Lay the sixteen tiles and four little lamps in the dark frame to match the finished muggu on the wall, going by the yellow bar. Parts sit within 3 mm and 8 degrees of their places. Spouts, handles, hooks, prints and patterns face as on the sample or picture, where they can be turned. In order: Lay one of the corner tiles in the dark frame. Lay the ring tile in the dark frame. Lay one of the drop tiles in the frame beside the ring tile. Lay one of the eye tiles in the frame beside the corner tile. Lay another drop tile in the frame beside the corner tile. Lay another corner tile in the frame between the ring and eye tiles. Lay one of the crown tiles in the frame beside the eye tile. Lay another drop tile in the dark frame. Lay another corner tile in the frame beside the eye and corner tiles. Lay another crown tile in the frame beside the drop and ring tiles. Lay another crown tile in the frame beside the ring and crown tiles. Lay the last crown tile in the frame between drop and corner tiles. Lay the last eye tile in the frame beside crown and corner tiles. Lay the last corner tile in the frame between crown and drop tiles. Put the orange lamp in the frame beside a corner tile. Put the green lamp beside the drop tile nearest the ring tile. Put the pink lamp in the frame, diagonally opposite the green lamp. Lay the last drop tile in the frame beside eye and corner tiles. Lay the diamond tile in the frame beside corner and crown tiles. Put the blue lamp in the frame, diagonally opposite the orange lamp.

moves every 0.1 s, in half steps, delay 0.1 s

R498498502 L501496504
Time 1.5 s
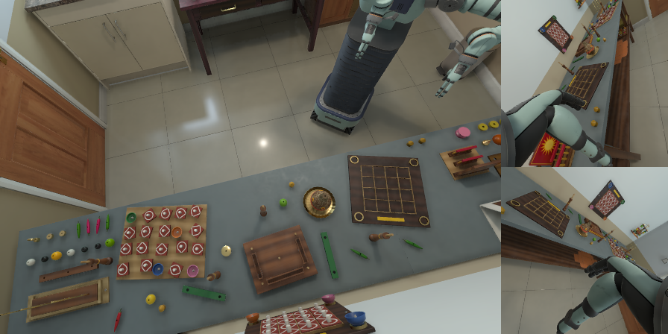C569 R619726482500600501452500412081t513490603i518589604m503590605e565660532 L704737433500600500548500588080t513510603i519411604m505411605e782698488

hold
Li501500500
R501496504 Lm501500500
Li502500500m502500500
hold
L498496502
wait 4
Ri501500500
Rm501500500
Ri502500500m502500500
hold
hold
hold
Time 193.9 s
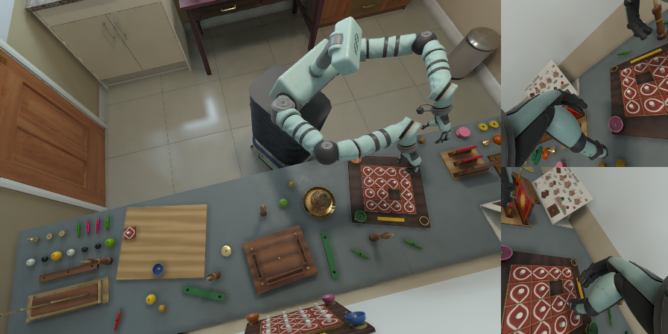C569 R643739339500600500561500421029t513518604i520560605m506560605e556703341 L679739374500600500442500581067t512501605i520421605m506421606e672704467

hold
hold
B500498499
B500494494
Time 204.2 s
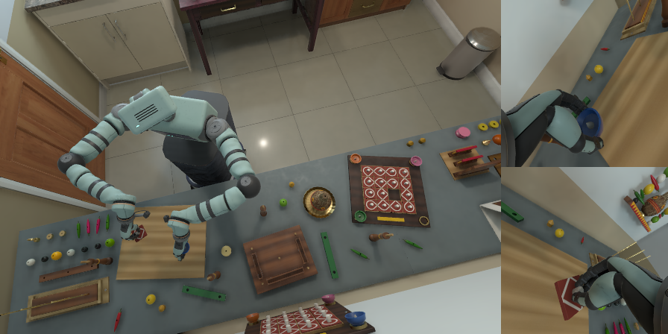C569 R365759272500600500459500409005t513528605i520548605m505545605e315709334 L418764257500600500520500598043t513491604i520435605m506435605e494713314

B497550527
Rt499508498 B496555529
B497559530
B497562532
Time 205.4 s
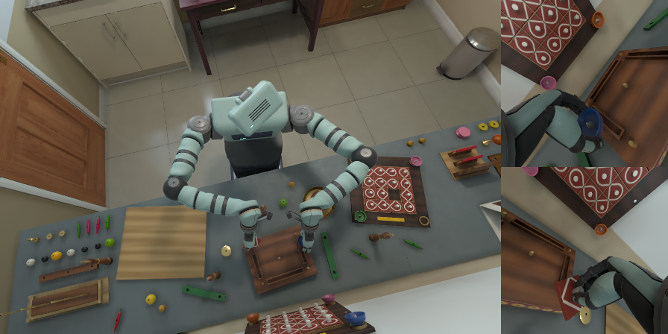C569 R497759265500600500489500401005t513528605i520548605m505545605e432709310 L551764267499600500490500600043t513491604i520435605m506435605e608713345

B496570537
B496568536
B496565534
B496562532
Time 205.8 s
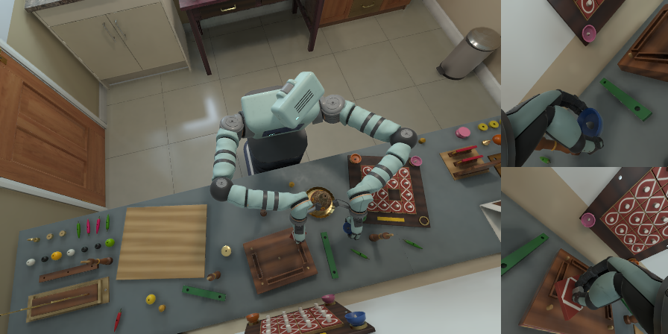C569 R544759273500600500500500400005t513528605i520548605m505545605e474709310 L598764282499600500479500598043t513491604i520435605m506435605e646713365

B496560531
B496556529
L496496503 B497551527
B498546525
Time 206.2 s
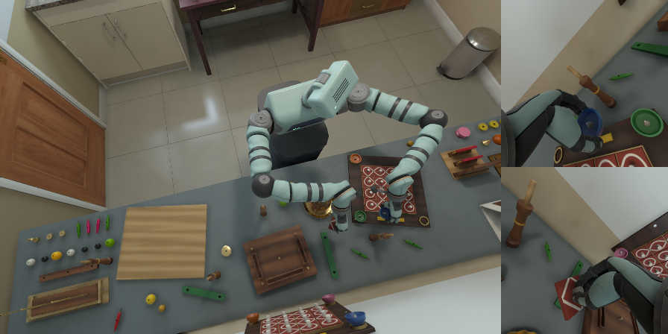C569 R583759284500600500509500400005t513528605i520548605m505545605e509709314 L636764297499600500470500595043t513491604i520435605m506435605e674713384

B498541522
B498536519
B499531516
B499525513
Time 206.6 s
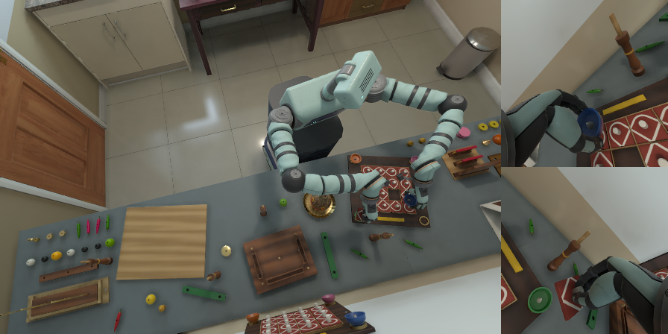C569 R609759293500600500516500401005t513528605i520548605m505545605e531709318 L661764310499600500464500593043t513491604i520435605m506435605e692713398

B499519510
B499513506
B500507503
hold
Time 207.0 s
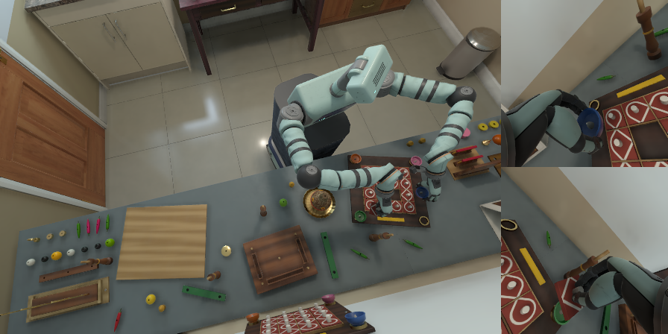C569 R620759298500600500518500402005t513528605i520548605m505545605e540709320 L671764316499600500461500592043t513491604i520435605m506435605e699713403

hold
hold
hold
hold
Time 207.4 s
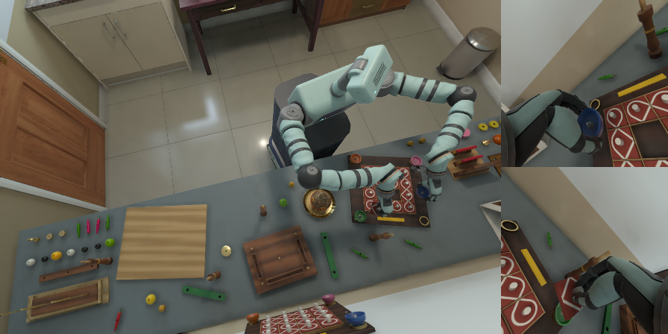C569 R620759298500600500518500402005t513529605i520548605m505545605e540709320 L671764316499600500461500592043t513491604i520435605m506435605e699713403

R516502514498496500500 L504500489
R536508527498492500500 L512504470
R556516538498488500500 L519508453500498500500
R572520548496486501500 L526510442
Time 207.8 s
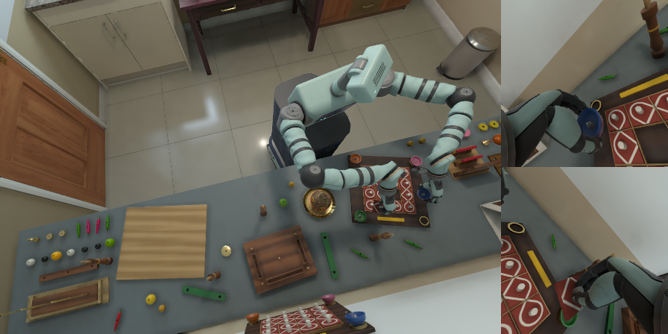C569 R626760302500600499522499403005t513529605i520548605m505545605e547710321 L673765311499600500461499592043t513491604i520435605m506435605e697715399

R579522555494484499500 L529514435498498498500
R581522557494484499500 L530518433
R577528555496484501500 L527528435498498498500
R572538552496482501500 L522540444498496498500
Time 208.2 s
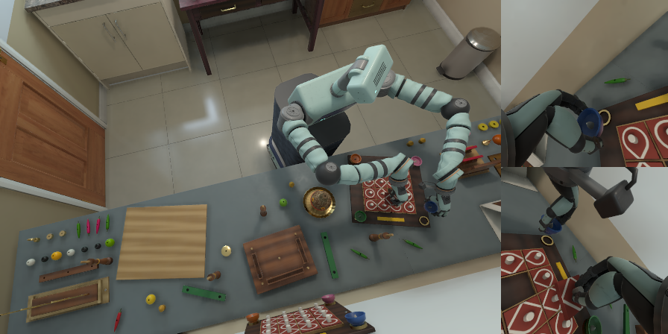C569 R644766313499600496534496406005t513529605i520548605m505545605e564715327 L680769297499600500460499592043t513491604i520435605m506435605e691721389

R557556540496482499500 L514550461
R539566531496486499500 L507554479
R519560517498492498500m500494497 L501544492
R503544506498496498500 L498530500
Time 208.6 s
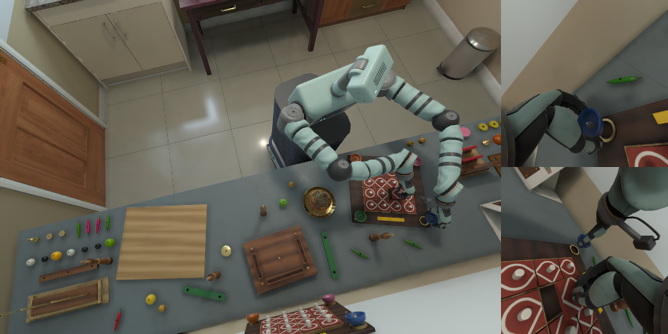C569 R656779320499600493544494410005t513528605i520548605m505545605e572725331 L683781289500600500459500591043t513491604i520435605m506435605e687729384

R496520503 L496514503
R496504503
Rt499506498i500497499m500496498
hold
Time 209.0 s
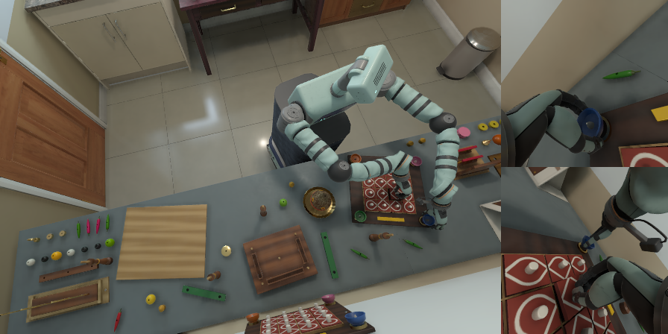C569 R656784321500600492545493411006t513528605i520548605m506545605e572727331 L683784289500600499459500591043t513491604i520435605m506435605e687730384

hold
Ri499498499
hold
hold
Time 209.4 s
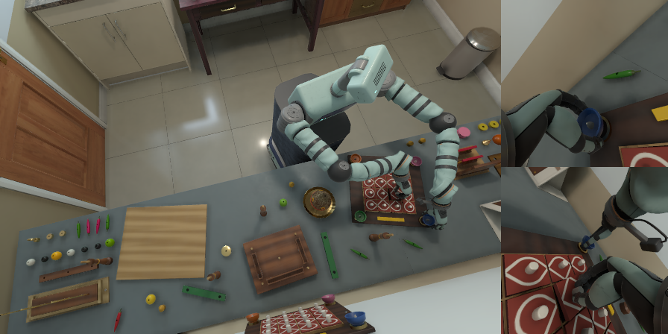C569 R656784321500600492545493411006t512528605i520547605m506545605e572727331 L683785289500600499459500591043t513491604i520435605m506435605e687730384

R496498501502506502500 L496498503
R496498499503512504500 L494502503
R496500499502510502500 L494508503
R496502501502506502500 L496510501
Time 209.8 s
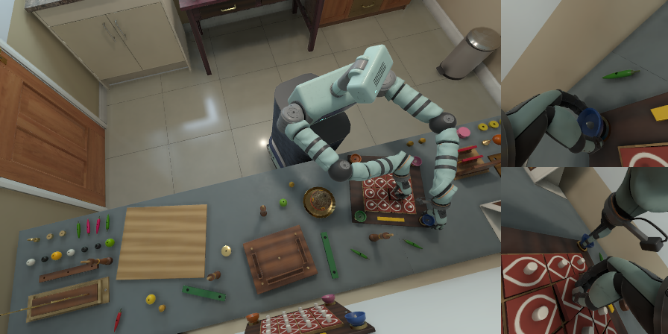C569 R656784320498600494540495409006t512528605i520547605m506545605e574727332 L683785289500600499459501591043t513491604i520435605m506435605e687731384

R496508501 L498506500
R496510501500502500500 L496502503
R496506503 L496498503498498500500
hold
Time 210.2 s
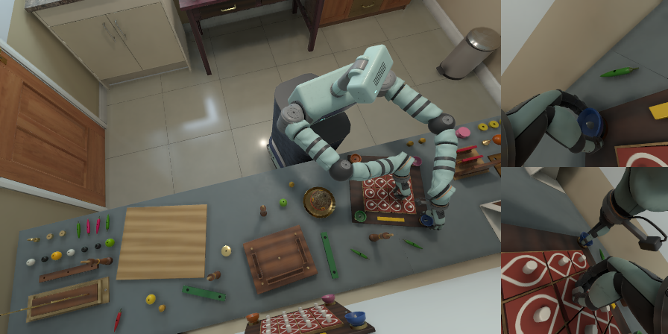C569 R655787320497600495538496408006t512528605i520547605m506545605e574728332 L683787289500600499458501591043t513491604i520435605m506435605e687732384

Rt501506498 L498496502500500500500
R498496500
L496496503
hold
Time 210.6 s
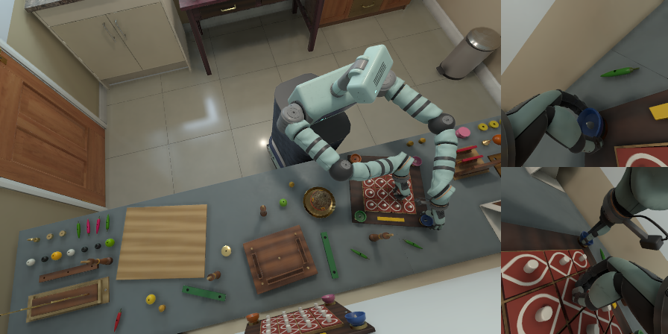C569 R655787320497600495538496408006t513528604i520548605m506545605e574728333 L683787288500600499458501591043t513491604i520435605m506435605e687732384

Rt500505499i500498499m499497498 Lt500493500i500503500m499503500
R496498501t500502500i500499500m500499500 L496496503t500498500i500501500m500501500
Rt500499500i500501500m500501500 L496498503t500501500i500499500m500499500e493498493
Rt500499500i500502500m500502500 Lt500501500i500499500
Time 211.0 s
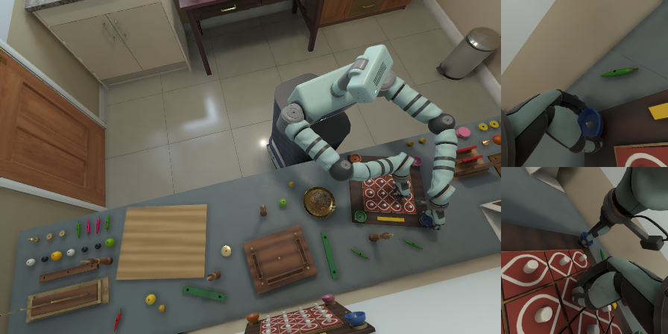C569 R655787320497600495538496408007t513527605i520548605m506546606e574728332 L683788289500600499458501591044t512491604i520434605m505434605e686731383

R498494502t500498500i500502500m500502500 Lt500502500i500498500m500498500
R498478502t500498500i500503500m500503500 Lt500502500i500497500m500497500
R496458503t500495500i500506500m500507500 L498492502t500505500i500493500m500493500
R485436506t500490500i500511500m500514500 L496474503t500509500i500489500m500488500
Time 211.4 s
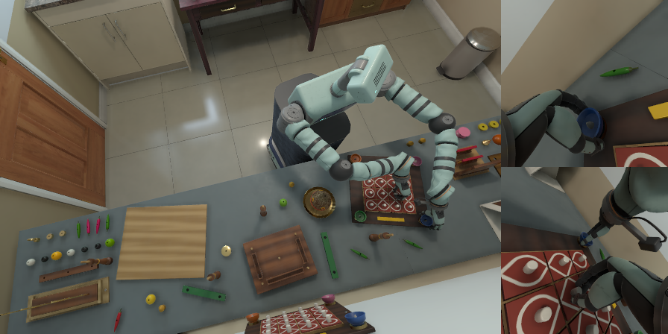C569 R655784320497600495538496408012t513525605i520551605m506548605e574726332 L683788289500600499458501591049t512493604i520431605m506432605e686731383

R474420514502500498500t500486500i500515500m500517500e476450487 L497452505t500507500
R457420521504500497500t500483500i500518500m500519500e463444481 L497432521
R440430529504498499500t500484500i500517500m500517500 L498420541
R430438535504498499500t500490500 L497426563
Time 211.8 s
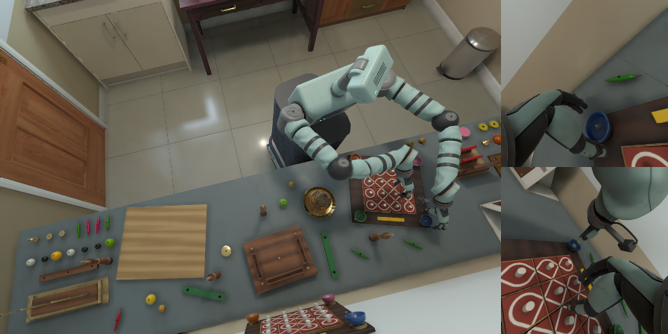C569 R649769324499600496538497408046t513509605i520568605m506568606e566714328 L683777291500600499458501591067t512501604i520422605m506421605e690724388

R429444537504500497500 L498438581
R429450537504502499500 L497450591
R432456534504500501500 L498456595502502502500
R447466526504500501500 L498460597
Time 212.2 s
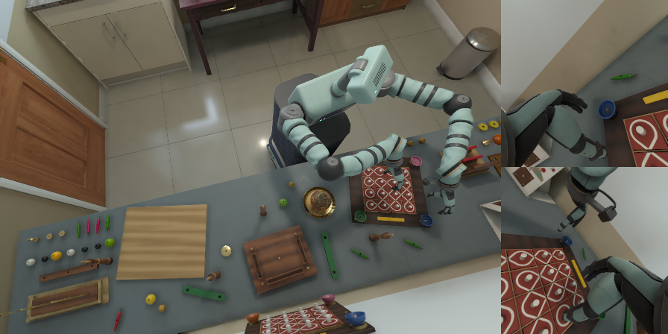C569 R634758331500600498539498408062t513502605i520576605m506576606e554703326 L683765309500600498458502591067t512501604i520421605m506421605e700716404

R462476518 L498462597504500499500e523466573
R479486509 L498464593t500499500
L499466585
R498498500500500500500 L498474567
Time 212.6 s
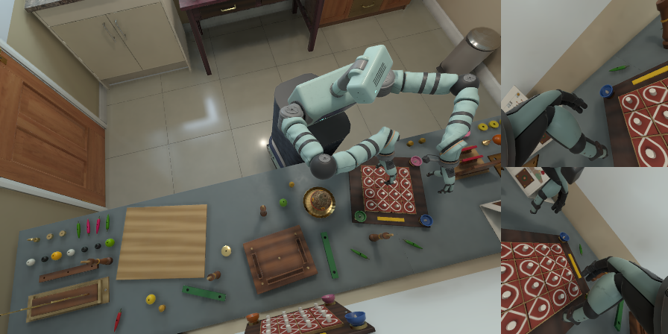C569 R627754335500600499539499408062t513502605i520576605m506577606e550699326 L683757329501600499459501591067t512501604i520421605m506421605e705709422

L497480547
L498488525
hold
hold
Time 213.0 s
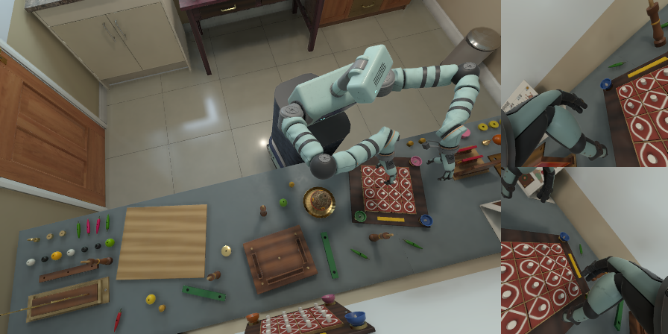C569 R627754334500600499539499408062t513502605i520576605m506577606e550700326 L683754338500600499459501591066t512500604i520421605m506421605e706708428

hold
hold
hold
hold
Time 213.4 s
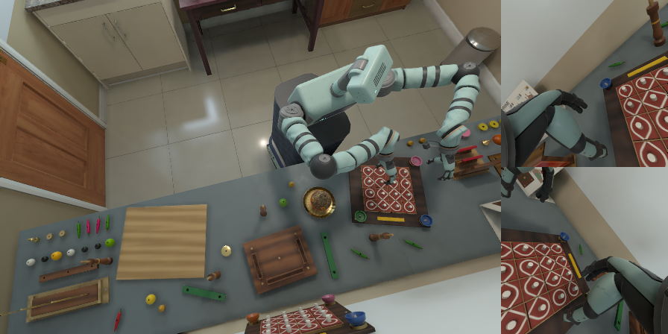C569 R627754334500600499539499408062t513502605i520576605m506577606e550700326 L683754338500600500459500591066t512500604i520421605m506421605e706708427

hold
hold
hold
hold
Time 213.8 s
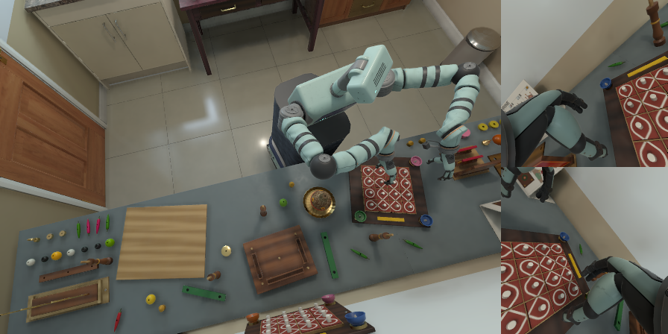C569 R627754334500600499539499408062t513502605i520576605m506577606e550700326 L683754338500600500459500591066t512500604i520421605m506421605e706708427

hold
hold
hold
hold
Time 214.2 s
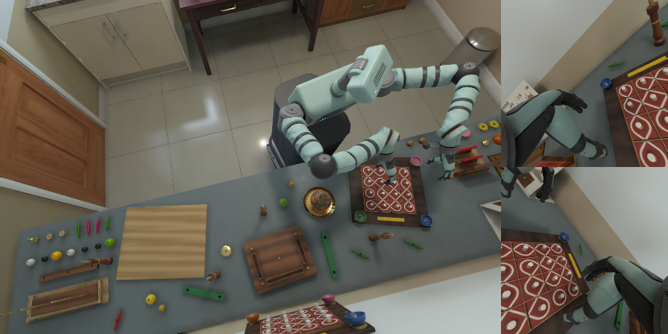C569 R627754334500600499539499408062t513502605i520576605m506577606e550700326 L683754338500600500459500591066t512500604i520421605m506421605e706708427

done
